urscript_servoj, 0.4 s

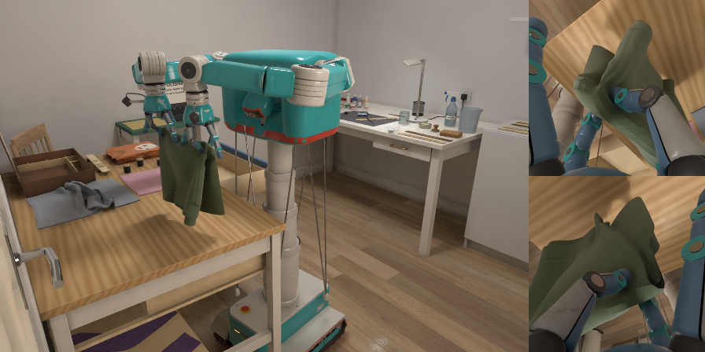R joints 85 27 -59 81 85 -103 -113, 486 -57 1080, 1 0 -100, -100 -3 -1, 5, tips 0 9 118, 83 0 119, 0 27 121, -75 0 122. L joints 84 43 -64 91 -89 97 65, 487 147 1075, 0 0 -100, 100 3 0, 2, tips 0 -1 119, 75 0 122, 0 -17 120, -85 0 118. Torso joints 504. Base. Camera 1108 990 1383, -67 -65 -35, -69 72 -2
servoj([1.4811, 0.4724, -1.0228, 1.4056, 1.4793, -1.7935, -1.9782]) # right
rq_move(245) # right
set_thumb([0.000, 0.009, 0.118]) # right
set_index([0.083, 0.000, 0.119]) # right
set_middle([0.000, 0.027, 0.121]) # right
set_ring([-0.075, 0.000, 0.122]) # right
servoj([1.4594, 0.7541, -1.1157, 1.5796, -1.5446, 1.7008, 1.1428]) # left
rq_move(251) # left
set_thumb([0.000, -0.001, 0.119]) # left
set_index([0.075, 0.000, 0.122]) # left
set_middle([0.000, -0.017, 0.120]) # left
set_ring([-0.085, 0.000, 0.118]) # left
set_torso([0.504])
set_base([0.000, 0.000, 0.0000])

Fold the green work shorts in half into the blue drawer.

servoj([1.4809, 0.4779, -1.0198, 1.4254, 1.4818, -1.7973, -1.9650]) # right
rq_move(255) # right
set_thumb([0.000, 0.024, 0.105]) # right
set_index([0.085, 0.000, 0.117]) # right
set_middle([0.000, -0.003, 0.105]) # right
set_ring([-0.076, 0.000, 0.121]) # right
servoj([1.4599, 0.7612, -1.1126, 1.5987, -1.5426, 1.7026, 1.1550]) # left
rq_move(255) # left
set_thumb([0.000, -0.018, 0.105]) # left
set_index([0.076, 0.000, 0.121]) # left
set_middle([0.000, 0.008, 0.104]) # left
set_base([-0.026, 0.000, -0.0001])
